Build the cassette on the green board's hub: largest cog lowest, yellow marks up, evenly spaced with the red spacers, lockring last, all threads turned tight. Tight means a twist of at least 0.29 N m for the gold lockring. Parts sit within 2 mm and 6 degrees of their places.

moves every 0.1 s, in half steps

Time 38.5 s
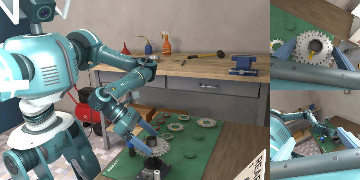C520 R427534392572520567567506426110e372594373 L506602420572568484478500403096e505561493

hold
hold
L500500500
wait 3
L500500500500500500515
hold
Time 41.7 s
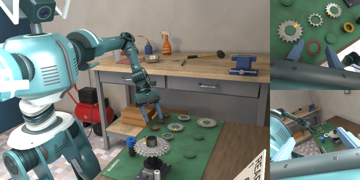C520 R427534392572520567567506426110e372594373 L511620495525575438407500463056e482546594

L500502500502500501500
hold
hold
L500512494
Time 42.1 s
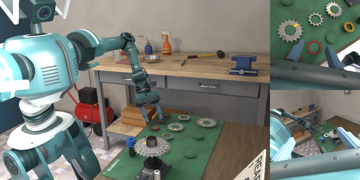C520 R427534392572520567567506426110e372594373 L511621495525575439407500463056e482546594

L502524488498500499500
L503528489
L502526494
L501516498
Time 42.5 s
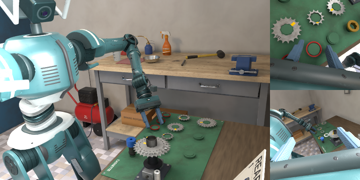C520 R427534392572520567567506426110e372594373 L511626493525574438407500463056e486548591

L500508500500500500477
hold
hold
hold
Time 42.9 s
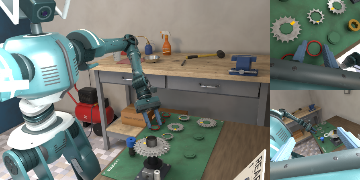C520 R427534392572520567567506426110e372594373 L511627493525574438407500463040e486548591

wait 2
L500498500500500500492
L501490498
L499480498
L498466491
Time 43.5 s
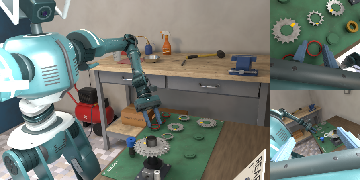C520 R427534392572520567567506426110e372594373 L511625492525574438407500463040e485548591

L499452483499498502500
L498438464499498504500
L496430444499498504500
L494432423498498506500
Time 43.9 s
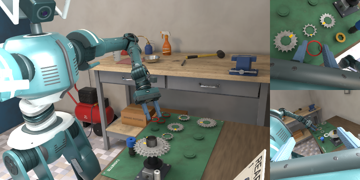C520 R427534392572520567567506426110e372594373 L511614487524575438408498462040e488547589

L492438408496498505500e570496434
L493446400496496505500e576498414
L493452398496496505500e572498401
L491462393498498506500
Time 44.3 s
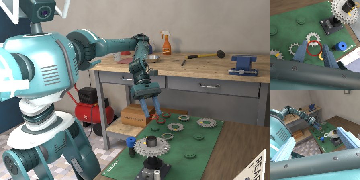C520 R427534392572520567567506426110e372594373 L509600463522574437409493460040e504546572

L491466391496498505500
L492472389496496505500
L491478391496496505500
L492484397497498503500
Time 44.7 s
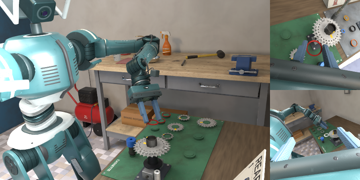C520 R427534392572520567567506426110e372594373 L507594439521574436410489458040e514546546

L493490406497498503500
L494498425
L497502443
L498504464
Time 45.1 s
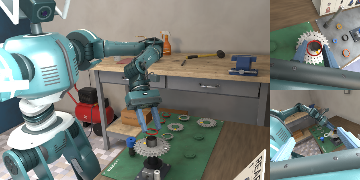C520 R427534392572520567567506426110e372594373 L506593423520574436411487457040e516547529

L500506479499500502500
L500504492
hold
hold
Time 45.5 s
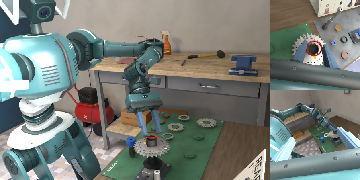C520 R427534392572520567567506426110e372594373 L506593419520574436411486457040e516548526

L500504500
L499508502501500498500
L499510504501500496500
L499508502
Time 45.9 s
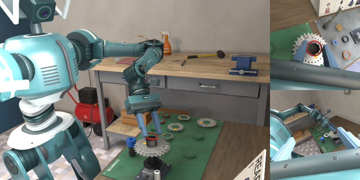C520 R427534392572520567567506426110e372594373 L505595419521574436411488457040e516548526

L500506500
L498504499
hold
L498500499
L498500499
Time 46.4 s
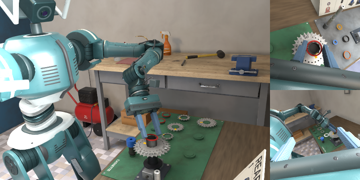C520 R427534392572520567567506426110e372594373 L505596419521574436411488457040e516549526

L499502498504500495500
L498502499505500489500
L498502499506500487500
L498504499506500487500
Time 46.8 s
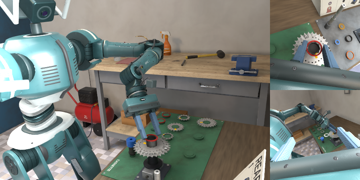C520 R427534392572520567567506426110e372594373 L505596419526574438410495456040e516548523

L500504500505500491500
L500506500504500495500
L500510500503500497500
L500512500
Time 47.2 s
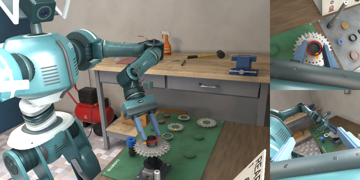C520 R427534392572520567567506426110e372594373 L505597419530575441410502456040e516548521

L500512500
L500510500
L500510500
L500510500
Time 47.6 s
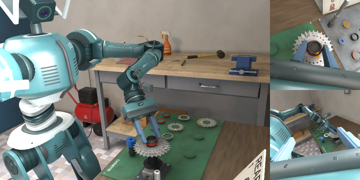C520 R427534392572520567567506426110e372594373 L505599419530575441410502456040e516549521

L500512500
L500510500
L500506500
hold
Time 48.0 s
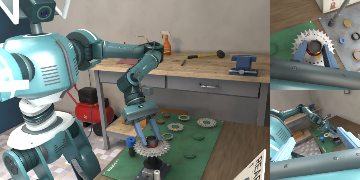C520 R427534392572520567567506426110e372594373 L505602419530575441410502456040e515550521

hold
L500502500500500500517
hold
hold
hold
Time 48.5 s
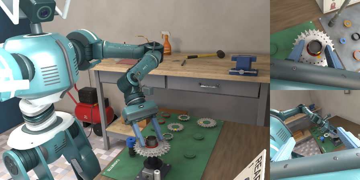C520 R427534392572520567567506426110e372594373 L505602419530574441410502456056e515550521

hold
hold
L501496502500500500540
L506482508500500500540
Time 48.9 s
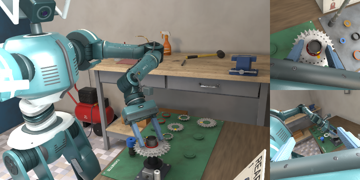C520 R427534392572520567567506426110e372594373 L505602419530575441410501456057e516550521

L514466517500496500539
L524454530500492500500
L539454550498486499500
L556460569498480499500
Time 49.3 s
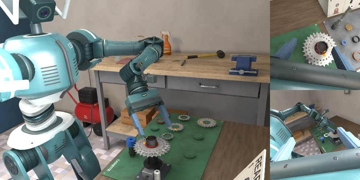C520 R427534392572520567567506426110e372594373 L509594424533574442412501453091e516545529

L568474585498478499500
L575492592497478497500
L576510594497476497500
L575522596498476499500
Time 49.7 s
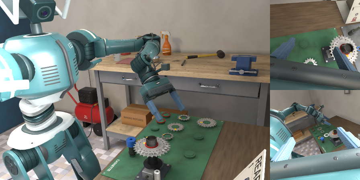C520 R427534392572520567567506426110e372594373 L526590446544572447423501437099e514544549

L574528594498476499500
L573534591499476498500
L573540591499476498500
L571544590499476498500e470508556
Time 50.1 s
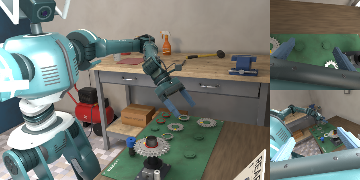C520 R427534392572520567567506426110e372594373 L542598466554571455435501424099e508547565

L569548588497476497500e473504546
L568552585497476497500e476508537
L567554583499476498500e479516529
L562554579499478498500
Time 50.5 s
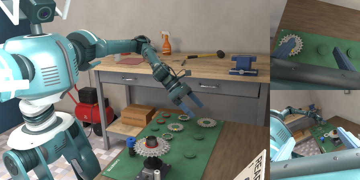C520 R427534392572520567567506426110e372594372 L555607483562569463448500414099e502549574

L552552568499480498500
L541544552501486498500
L528534538500490500500
L518524524
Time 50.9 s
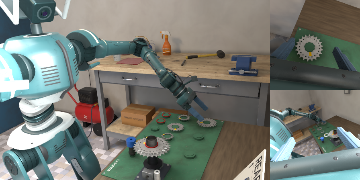C520 R427534392572520567567506426110e372594373 L566619497567568471460500408099e500552576

L510516514
L505506506
hold
hold
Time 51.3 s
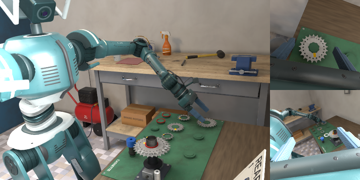C520 R427534392572520567567506426110e372594373 L568621499567569472461500408099e500553576

L507514496
L512526493
L511530493501500498500
L506526495
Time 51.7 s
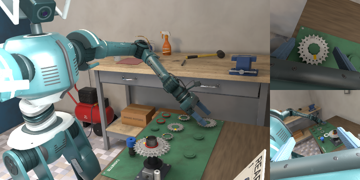C520 R427534392572520567567506426110e372594373 L570625498567568472461500408099e501555573

L502518499
L501508498498500499477
hold
hold
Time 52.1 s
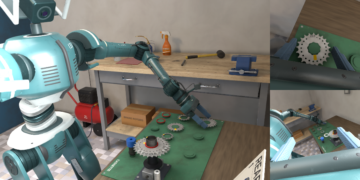C520 R427534392572520567567506426110e372594373 L570628498568568471461500408087e502556573

hold
hold
hold
L500498500
L500490500500500500490
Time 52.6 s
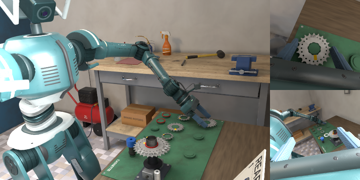C520 R427534392572520567567506426110e372594373 L570627498568568471461500408084e502556573

L499478498
L491462489500502500500
L482446478499504502500
L468436461498508501500
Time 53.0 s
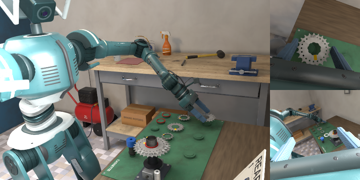C520 R427534392572520567567506426110e372594373 L567618494567568470459499409084e501553574

L455434442496510501500
L439438425496510501500
L430444414497512503500e521486471
L425450408497512503500e528490456
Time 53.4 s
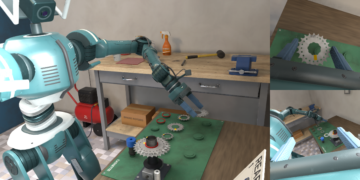C520 R427534392572520567567506426110e372594373 L553605478563568462452496413084e504550571

L423458403495512503500e530498449
L421466403495514503500e531500438
L421470403495514503500e532498430
L420474400495512503500
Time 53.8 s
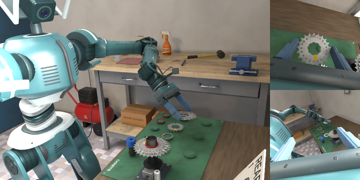C520 R427534392572520567567506426110e372594373 L538598459558568455444493417084e511549558

L418478400495512503500
L418480400495514503500
L421484403497514503500
L425492408497512503500
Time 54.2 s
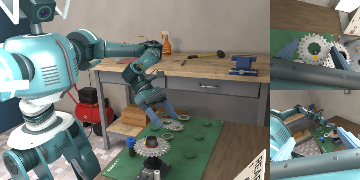C520 R427534392572520567567506426110e372594373 L518594435551568447436489424084e515551537

L431496416495510503500
L445500433497508503500
L459504450
L473506467
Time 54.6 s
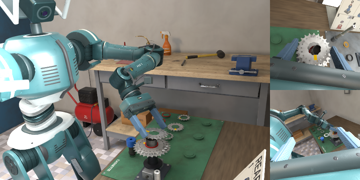C520 R427534392572520567567506426110e372594373 L507594421548568444433487427084e515553520

L485504481498502499500
L494502494
hold
L500500500
hold
L500500500
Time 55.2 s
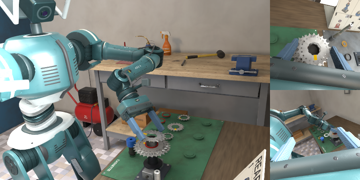C520 R427534392572520567567506426110e372594373 L506594419547567443432486428084e514554517

L500504500
L499508502500498500500
L500508500
hold
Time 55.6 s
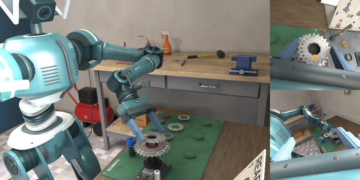C520 R427534392572520567567506426110e372594373 L506596420548567443433486427084e514555517

L498502499
L498502499
L498502499
L499502498501500498500
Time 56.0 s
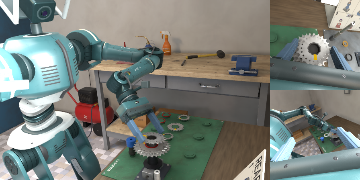C520 R427534392572520567567506426110e372594373 L506596419548567443433486427084e514555517

L499502498504500495500
L499500498509500492500
L499502498511500491500
L498502499509502490500
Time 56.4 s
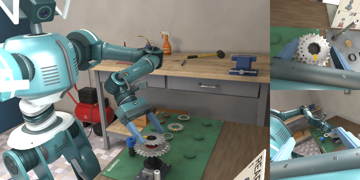C520 R427534392572520567567506426110e372594373 L506597419552568448433494426084e514554513

L498504499507502492500
L500506500506500495500
L500508500
L500508500
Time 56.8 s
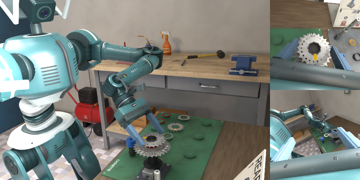C520 R427534392572520567567506426110e372594373 L506598419554567450432500426084e513553511

L500510500
L500510500
L498508499
L500508500
